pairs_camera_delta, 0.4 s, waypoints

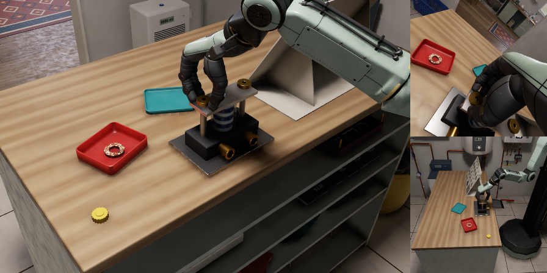R -1 -78 876, -2 78 62, -66 -47 58, 30, tips 20 31 148, 30 81 150, 9 81 150, -13 48 79. Camera 628, 2 -78 -62

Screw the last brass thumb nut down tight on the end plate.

position x=+0 y=+0 z=+0 rotation rx=+0.5 ry=-23.9 rz=-18.2 grip=+1 thumb thumb_x=+1 thumb_y=-1 thumb_z=+0 index index_x=+0 index_y=+0 index_z=+0 middle middle_x=+0 middle_y=+0 middle_z=+0 ring ring_x=+0 ring_y=+0 ring_z=+0
